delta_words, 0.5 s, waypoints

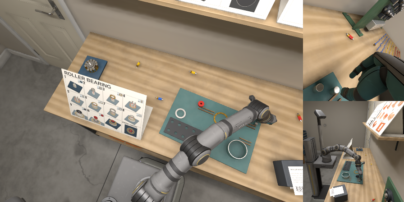R 492 920 240, 0 100 0, 99 0 -14, 14, tips 12 21 104, 13 58 106, 5 37 62. Base. Camera 1871, -5 93 36, 100 5 0

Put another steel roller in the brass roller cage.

R left 7 down 38 away 2t500500500i500500500m500500500 B500500500
